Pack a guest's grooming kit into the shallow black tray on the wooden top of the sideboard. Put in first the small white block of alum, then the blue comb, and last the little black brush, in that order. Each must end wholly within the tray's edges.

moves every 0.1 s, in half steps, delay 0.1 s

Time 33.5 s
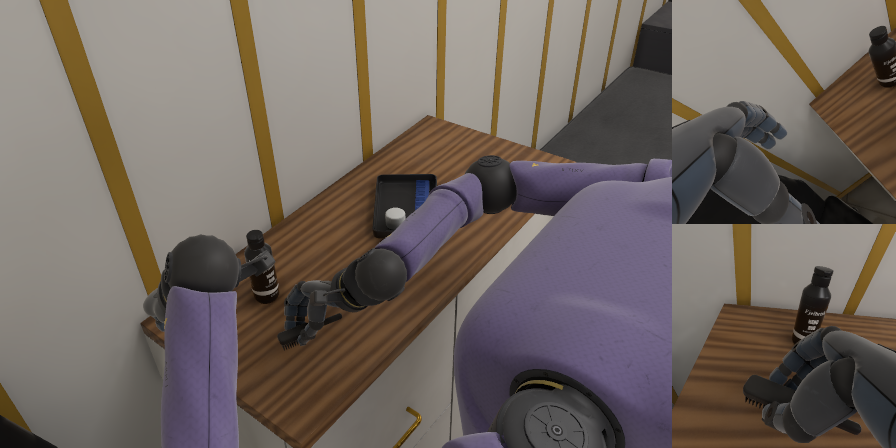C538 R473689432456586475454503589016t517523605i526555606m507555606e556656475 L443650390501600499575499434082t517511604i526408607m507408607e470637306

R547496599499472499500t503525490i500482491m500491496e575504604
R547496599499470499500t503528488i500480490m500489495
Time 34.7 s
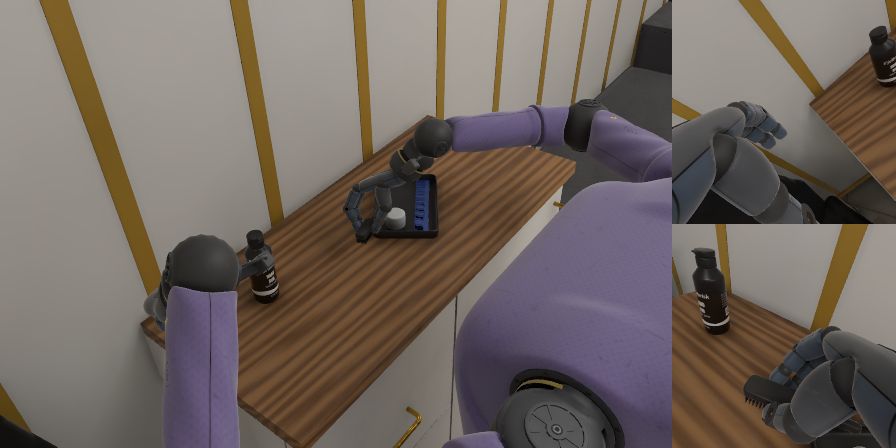C538 R503688495482586453409503541016t517523605i526555606m507555606e607657512 L443650390501600499575499434082t517511604i526408607m507408607e470637306

R547496596500470500500t502524492i500483492m500491496
R545500595500472500500t503527490i500481491m500490496
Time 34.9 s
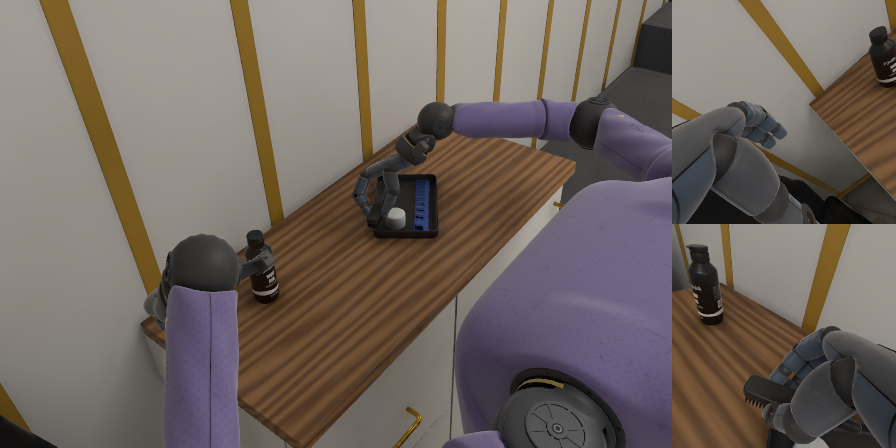C538 R508688506487586451405503531016t517523605i526555606m507555606e610657512 L443650390501600499575499434082t517511604i526408607m507408607e470637306

R544498594501472501500t503530488i500479489m500489495
R542500584501476501500
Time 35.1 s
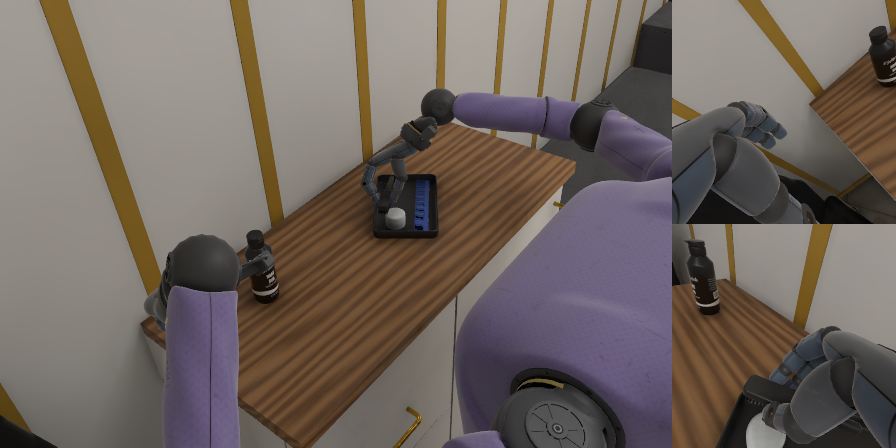C538 R512688516492586450402503521016t517523605i526555606m507555606e609658512 L443650390501600499575499434082t517511604i526408607m507408607e470637306

R536506570500482500500
R522516543500488500500
